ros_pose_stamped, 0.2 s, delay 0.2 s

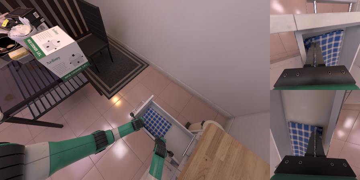R 387 -118 653, 40 0 -92, -92 1 -40, 3. L 388 83 654, 37 -1 -93, 93 -1 37, 4. Base. Camera 246 43 1503, 33 31 -89, 68 -73 0
right_pose: {position: {x: 0.3867, y: -0.1178, z: 0.6534}, orientation: {x: -0.687, y: 0.697, z: -0.145, w: 0.144}}
right_gripper: {position: 0.0032}
left_pose: {position: {x: 0.3876, y: 0.0825, z: 0.6541}, orientation: {x: 0.698, y: 0.691, z: 0.131, w: 0.135}}
left_gripper: {position: 0.0038}
base: {forward: 0.0000, left: 0.0000, turn_left: 0.000}

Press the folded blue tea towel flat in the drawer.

right_pose: {position: {x: 0.3860, y: -0.1178, z: 0.6396}, orientation: {x: -0.691, y: 0.701, z: -0.123, w: 0.123}}
right_gripper: {position: 0.0066}
left_pose: {position: {x: 0.3872, y: 0.0828, z: 0.6403}, orientation: {x: 0.702, y: 0.694, z: 0.111, w: 0.114}}
left_gripper: {position: 0.0069}
base: {forward: 0.0001, left: 0.0000, turn_left: 0.000}
